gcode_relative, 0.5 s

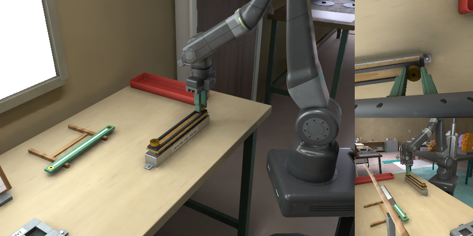R 395 -224 78, -1 0 -100, -62 -79 0, 25. Base. Camera 458 975 705, 2 -87 -49, -100 0 -3

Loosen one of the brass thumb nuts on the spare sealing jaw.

G91 G1 X-0.6 Y0.1 Z-0.6 A-0.3 B-0.3 C1.2 S40.1
